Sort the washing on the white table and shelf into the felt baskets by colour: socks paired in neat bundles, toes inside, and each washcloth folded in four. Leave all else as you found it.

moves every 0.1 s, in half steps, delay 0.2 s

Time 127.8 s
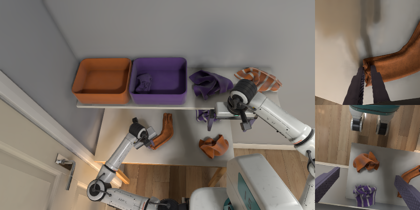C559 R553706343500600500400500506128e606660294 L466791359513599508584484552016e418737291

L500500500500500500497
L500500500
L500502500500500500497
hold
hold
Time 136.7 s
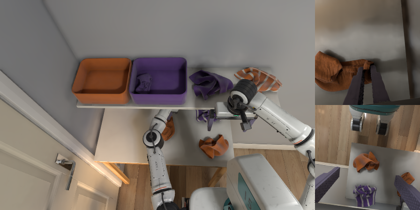C559 R553706343500600500400500506128e606660294 L491790403476596488499512599015e476730343

hold
hold
L500500500500500500497
hold
hold
L500502500500500500497
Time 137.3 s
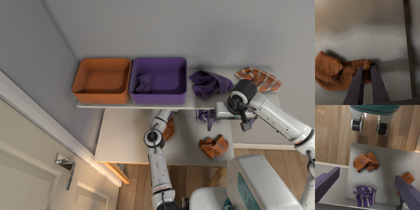C559 R553706343500600500400500506128e606660294 L491790402476596486499514599013e477730343

hold
L499502502500500500497
hold
hold
hold
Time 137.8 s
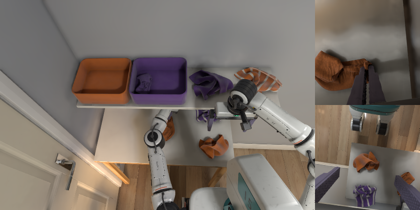C559 R553706343500600500400500506128e606660294 L491790402476596486499514599006e477730343

hold
L500500500507502503496
L498498499515504505500
L496498498522506509500
L499496497526506510500
L502494496529506509500
L500490496529508509508
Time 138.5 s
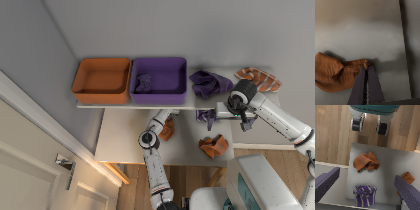C559 R553706343500600500400500506128e606660294 L491790402471596500502501600005e466731340

L499486493530510508500
L500482491528512507500
L500482491528514507500
L501480489529514505500e459490478
L500478482526516501500
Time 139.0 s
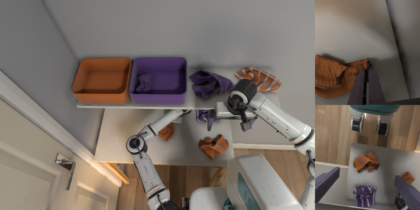C559 R553706343500600500400500506128e606660294 L491786400465589529512473596006e453731334

L500478478523520498500
L499480475522522495500
L495482473522522495500
L495486469521522494500
L494492466518522491500
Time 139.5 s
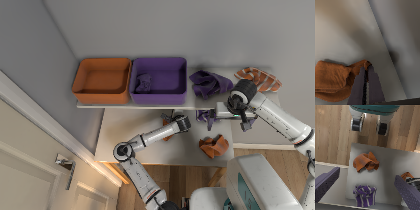C559 R553706343500600500400500506128e606660294 L490780394473578556528451582006e438730324

L493498468517520488500
L492504470518520486500
L491512469518520486500
L491514469518518486500
L491516473516516485500
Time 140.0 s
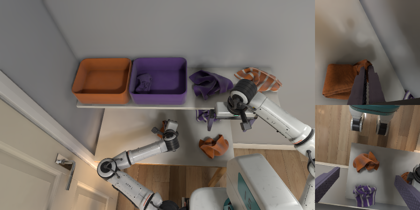C559 R553706343500600500400500506128e606660294 L488779386494568573537433565006e423733303

L492516480511514486500
L494514486508512488500
L494510488505510494500
L496506494504504497500
hold
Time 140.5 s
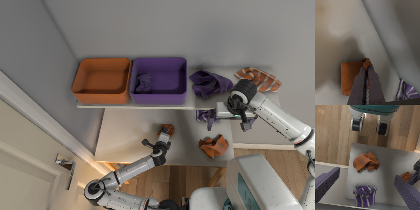C559 R553706343500600500400500506128e606660294 L486783379512558580536422551006e415732284

L500500500500500500500
hold
hold
L496502494501500498500
L494504488500502496500
L497504492
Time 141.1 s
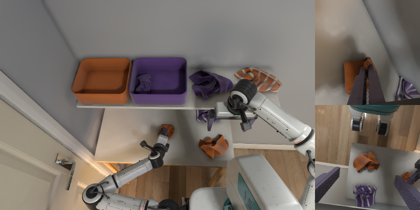C559 R553706343500600500400500506128e606660294 L486784379513557581536421550006e415732283

hold
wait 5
L500500500500500500514
hold
hold
hold
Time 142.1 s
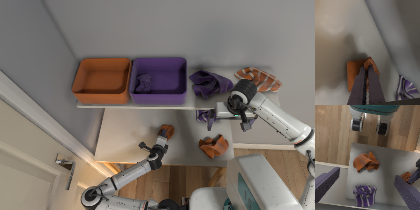C559 R553706343500600500400500506128e606660294 L485784377515557581535421550006e415732281

hold
hold
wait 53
L494498490496502503500
L488496479493506505500
L485492471490510506500
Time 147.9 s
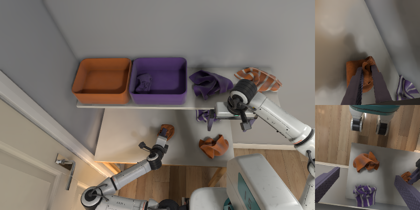C559 R553707343500600500400500506128e606660294 L485784377515558580536422551020e414731280

L484490468488512507500
L490486475489518514500
L495484487490522520500
L495484493491524522500
L496484494491526522500
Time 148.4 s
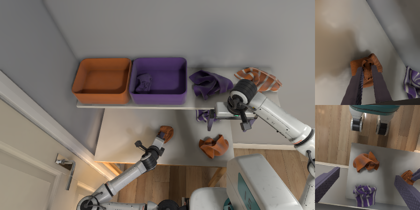C559 R553706343500600500400500506128e606660294 L482781370518568571552432551020e413729272

L497484492492526521500
L497486492492524521500
L501490498494526522500
L505494507497528521500
L506496510498528519500
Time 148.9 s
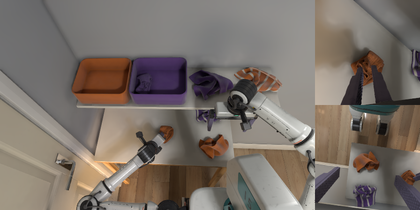C559 R553706343500600500400500506128e606660294 L481777368520577561576449540020e414728275

L505496509498526519500
L505496509498526521500
L506496510498528521500
L505498509498528519500
L505498509498526519500
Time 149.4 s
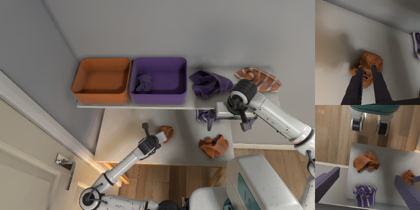C559 R553706343500600500400500506128e606660294 L482776371519582554592466518020e415729283

L505496509498526519500
L505496509498528519500e508494530
L503496508498524517500e507492526
L504498506499520515500
L502500505498516513500
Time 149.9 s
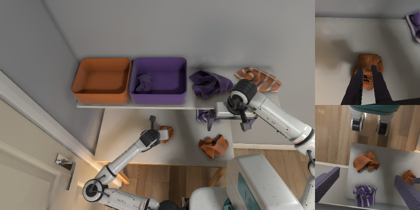C559 R553706343500600500400500506128e606659294 L484775373518586547598483494020e417728291

L500498504498512508500
L501498503500506504500
hold
hold
L501508503498506504497
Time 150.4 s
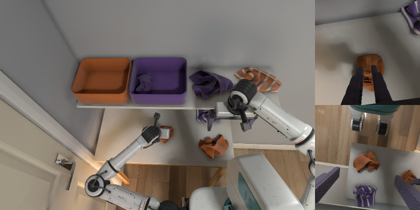C559 R553706343500600500400500506128e606659294 L484775374516588545598490485020e418728294

L504516506498514508496
L504524511499520511500
L503528512500524513500
L501530503499518511500
L497530492500510504500
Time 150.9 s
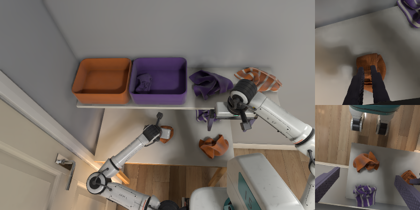C559 R553706343500600500400500506128e606659294 L485780376515589542596498471016e420729297

L494528486
L494524484500500500500
L496518485
L497512488
L498508495
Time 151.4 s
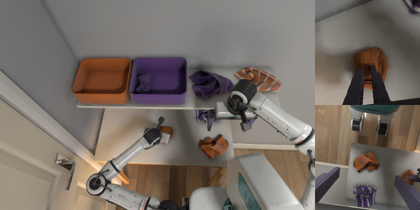C559 R553706343500600500400500506128e606659294 L484787373515590542594500467016e418731294

hold
hold
hold
L500490500500500500504
L500480500500500500518
L502474501
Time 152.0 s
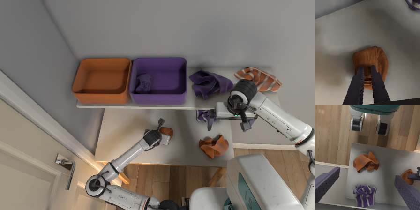C559 R553706343500600500400500506128e606659294 L483787372515590542594500467016e418731293

L504472502499500502536
L506478505
L506488505500500500528
L506494505
L505494504500500500512
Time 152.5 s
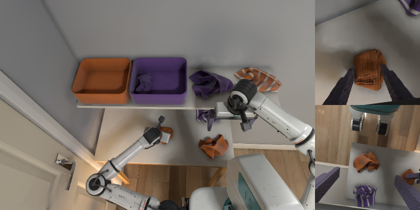C559 R553706343500600500400500506128e606659294 L484781373514590541594500467072e419730296

L505496504
L503496504
hold
hold
hold
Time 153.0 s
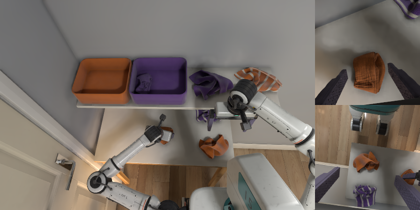C559 R553706343500600500400500506128e606659294 L485780374514590541594500467095e420730297

L502510501498502499500
Re500502500 L503520504497504501497e503496504
L503526504497506501500
L503526504497506501500
L501528503497504501500
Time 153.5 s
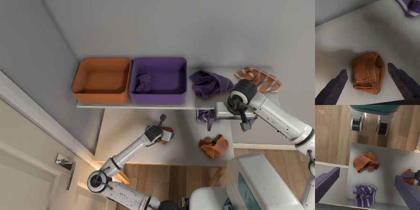C559 R553706343500600500400500506128e606659294 L486783374515591540593500464092e420729298

L501528503497502501500
L500524500
L500518500
L500510500
L500504500
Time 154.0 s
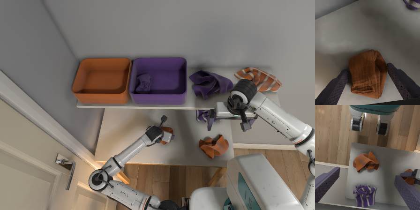C559 R553706343500600500400500506128e606659294 L486790375515591537593500462092e420731299

hold
hold
L500498500500500500488
hold
L500500500
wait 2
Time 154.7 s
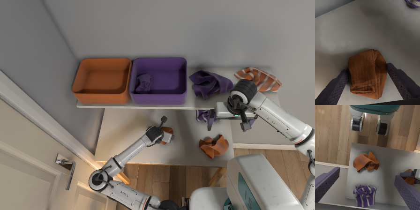C559 R553706343500600500400500506128e606659294 L486790375515591538593500462092e420731299

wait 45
L500500500500500500490
L500500500500500500490
L500500500500500500490
hold
hold
L500500500500500500496
hold
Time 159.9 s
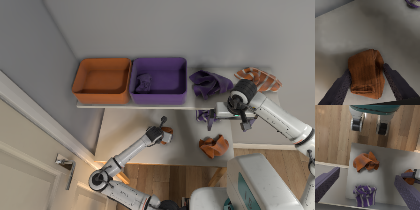C559 R553706343500600500400500506128e606659294 L486790375515591538593500462070e420731299

hold
L500500500500500500490
L500500500500500500490
L500500500500500500497
hold
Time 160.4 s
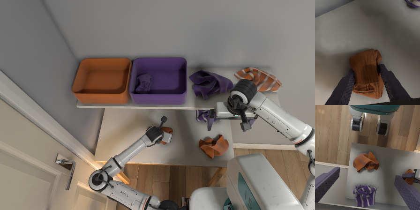C559 R553706343500600500400500506128e606659294 L486790375515591538593500462056e420731299

hold
hold
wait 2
L500500500500500500490
L500500500500500500490
L500500500500500500496
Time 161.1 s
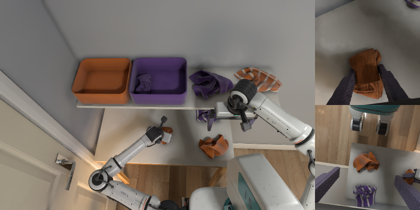C559 R553706343500600500400500506128e606659294 L486790375515591538593500462043e420731299

hold
hold
hold
L500500500500500500490
L500500500500500500490
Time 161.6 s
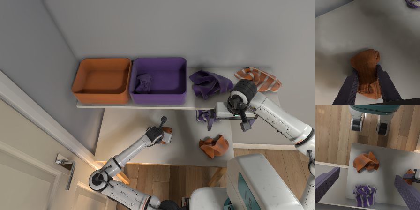C559 R553706343500600500400500506128e606659294 L486790375515591538593500462039e420731299

L500500500500500500497
hold
hold
hold
hold
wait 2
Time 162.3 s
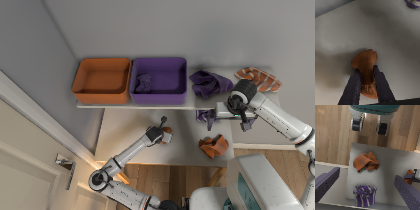C559 R553706343500600500400500506128e606659294 L486790375515591538593500462026e420731299

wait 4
L500500500500500500497
L500500500500500500509
hold
L500500500500500500497
hold
hold
L500500500500500500497
hold
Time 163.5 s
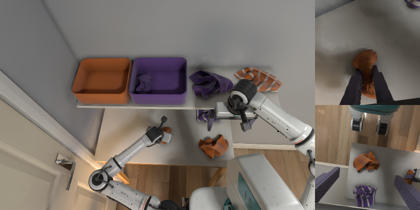C559 R553706343500600500400500506128e606659294 L486790375515591538593500462022e420731299

L500500500500500500497
hold
hold
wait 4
L500488496
L496474489
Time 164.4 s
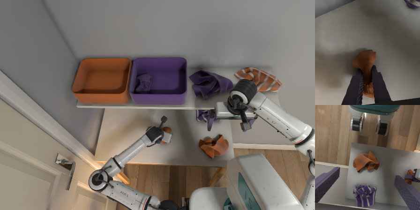C559 R553706343500600500400500506128e606659294 L486790375515591538593500462018e420731299

L490464480500496500500
L483460472500492500500
L474460467502488501500
L471466464502484501500
L469466463501484498500
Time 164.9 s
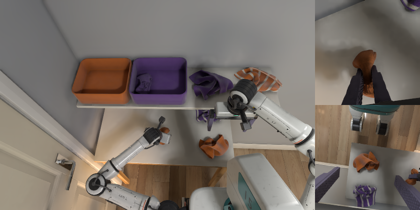C559 R553706343500600500400500506128e606659294 L482781368513591539595500468018e418729292

L468466465501484498500
L466464470500484500500
L460462476499484502500
L458462482500486500500
L457462484500486500500
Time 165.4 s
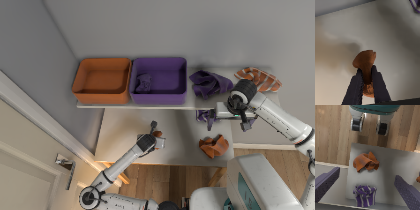C559 R553706343500600500400500506128e606659294 L473771360507590542599500483018e415727281

L457462484500486500500
L459462484498486499500
L460466485497486501500
L466470488499488502500
L474478490500492500500
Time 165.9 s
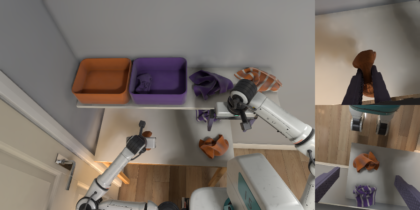C559 R553706343500600500400500506128e606659294 L461760355502591542600500496018e414726274

L481484493500494500500
L491492496
hold
L500500500
hold
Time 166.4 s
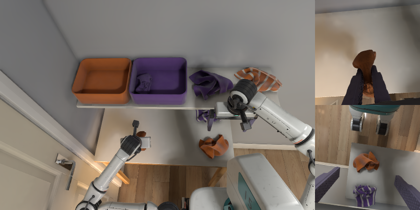C559 R553706343500600500400500506128e606659294 L457757353500591542600500501018e413726272

hold
R500494500 L500494500500498500500
R500480500e498486499 L500480500e500488504
R500468500e498468499 L500466500e499470502
R500456500e498458499 L500456500e499458502
R500448500e497458501 L500450500e500456504
R500450500e497460501 L500450500e500458504
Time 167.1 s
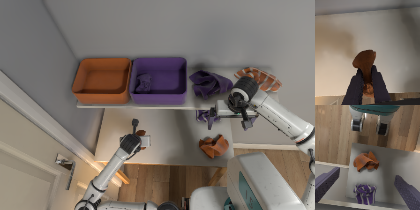C559 R553701343500600500400500506128e605654294 L457751353499591542600500502018e413721273

R500458500e500462500 L500458500e500460500
R500462500e500462500 L500462500e500462500
R500464500e502460501 L500464500e501462498
R500462500e500460500 L500460500e500460500
R500460500e500460500 L500460500e500460500
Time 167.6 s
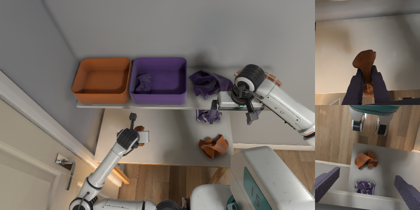C559 R553688343500600500400500506128e605643294 L457738353499591542600500502018e414709273

R500460500e500460500 L500462500e500460500
R500462500e500460500 L499462502e500460500
R500462500e500460500 L500462500e500460500
R500462500e502460501 L500462500e501460498
R500468500e504458500 L500468500e500462496
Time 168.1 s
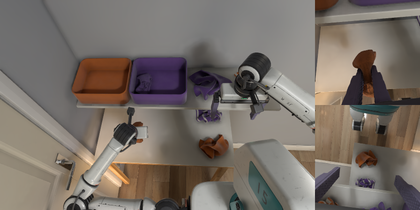C559 R553677343500600500400500506128e605631294 L457727353499591542600500502018e414698273

R500482500e505466498 L500480500e499470493
hold
hold
hold
hold
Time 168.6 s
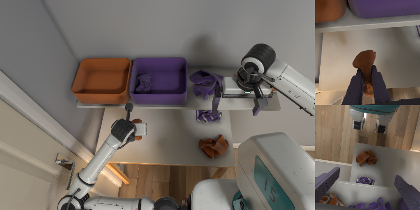C559 R553672343500600500400500506128e606625294 L457722353499591542600500502018e413692272

R500498500
L500494500
L496478498
L493460497502500501500
L490442497
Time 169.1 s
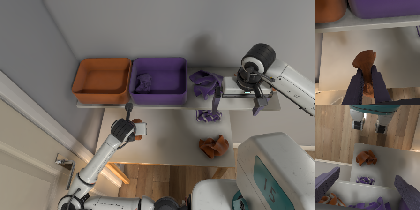C559 R553672343500600500400500506128e606625294 L456720353499591542600500502018e413692273

L488430497503498499500
L487424496
L487424496502498501500
L487426496
L487428500502498501500
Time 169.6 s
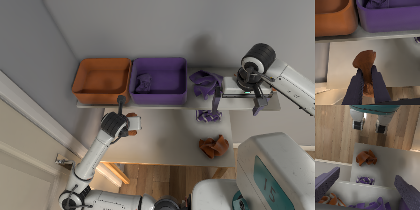C559 R553672343500600500400500506128e606625294 L453701352499590544600500503018e415689280

L484434510504498502500e508468520
L481440520504498500500e508456506
L475436528504498500500e511452510
L473440538504498502500e514458518
L476454549504498502500e516464523
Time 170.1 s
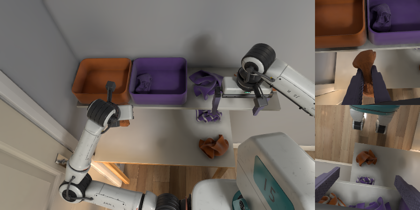C559 R553672343500600500400500506128e606625294 L448682356499589546600499504018e417679286

L482466556504498500500
L485480564
L488494572
L489498577
L489498577
